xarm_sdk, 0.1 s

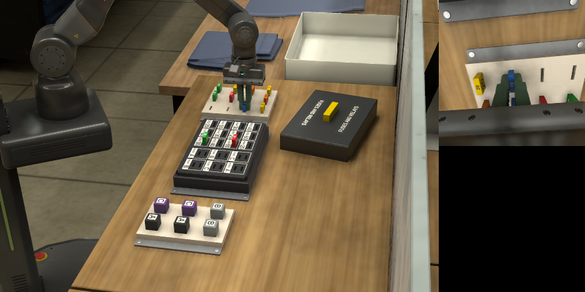R 545 -171 36, 0 0 -100, -85 52 0, 8. Base. Camera -73 -1904 963, 26 83 -50, 95 -32 -4
arm.set_servo_cartesian([545.1, -171.4, 36.1, 180.0, 0.0, -121.6])
arm.set_gripper_position(61)
base.move(0.0, 0.0, 0.0)

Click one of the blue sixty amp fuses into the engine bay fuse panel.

arm.set_servo_cartesian([545.0, -171.8, 37.6, 180.0, 0.1, -121.6])
arm.set_gripper_position(0)
